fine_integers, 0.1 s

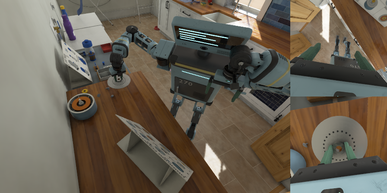R 225 -538 109, -10 -14 -99, -84 54 1, 37. L 320 147 345, 0 0 -100, 0 -100 0, 110. Base. Camera 918 54 868, -60 -31 -73, -45 89 -1
22452,-53790,10864,14363,-26191,1159,3664,32024,14650,34495,31402,24,-3,11000,0,0,0

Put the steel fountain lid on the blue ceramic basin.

27182,-55623,12773,16289,-25111,1410,46,31965,14699,34534,31394,25,3,11000,1,17,1
